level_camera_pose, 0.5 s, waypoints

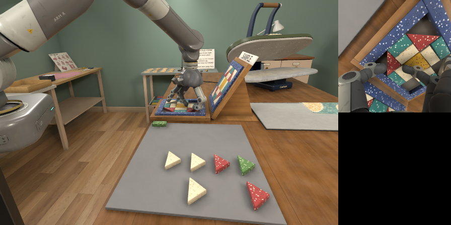R 86 304 846, 0 100 2, -60 -2 80, 37, tips 0 -32 158, 30 124 158, 0 28 160, -30 122 160. Base. Camera 340, -1 36 93, 100 4 0
R521576462500600502440498580037t500500500i500500500m500500500r500500500 B500500500

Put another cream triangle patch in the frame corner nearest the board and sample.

R520570453499600501434498575036t500501500i500501499r500504496
